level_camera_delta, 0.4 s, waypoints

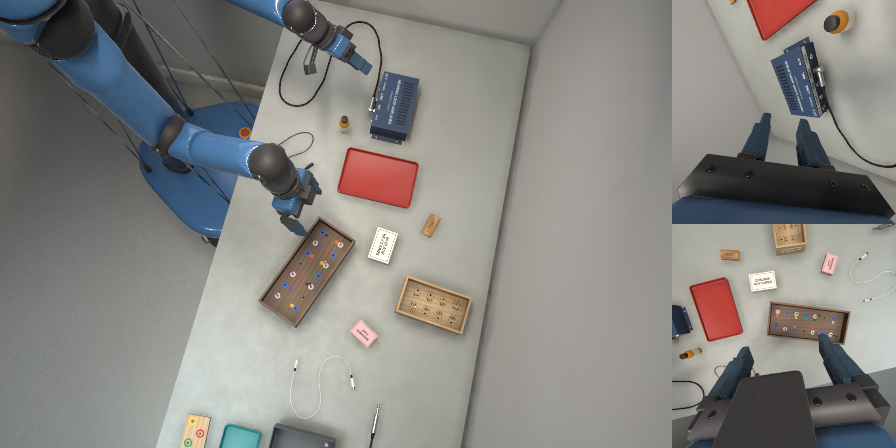R -59 1209 343, 29 94 -15, -30 -6 -95, 94. L 73 1299 762, 69 70 -17, -46 61 65, 37. Base. Camera 1501, 0 97 25, 100 0 0

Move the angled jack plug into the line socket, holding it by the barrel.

R501500500 L506498494456472476483
